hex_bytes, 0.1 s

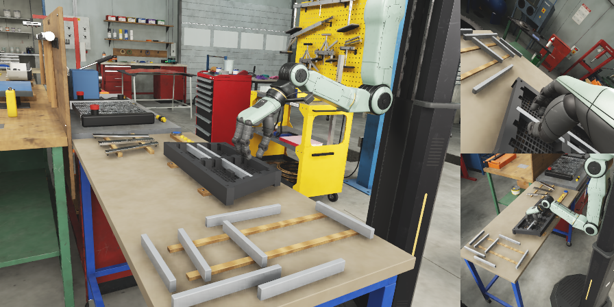R 82 284 1012, -5 100 -2, -88 -5 -48, 24, tips 19 34 149, 31 78 150, 8 77 149, -13 48 80. Base. Camera 398, 1 28 96, 100 -5 0

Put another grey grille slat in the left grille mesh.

92A7B48077F88017F5C9B800800800800800800800800800800800800800800800
